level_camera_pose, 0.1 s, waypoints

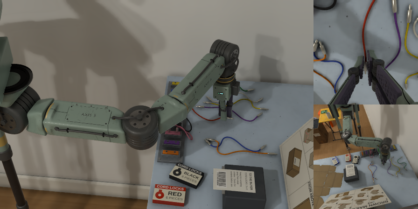R 231 972 1115, 10 99 -1, 39 -3 92, 7. Base. Camera 1015, 0 64 77, 100 0 0
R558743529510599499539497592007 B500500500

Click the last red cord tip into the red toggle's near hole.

R550735531537593497470515594000 B500499500
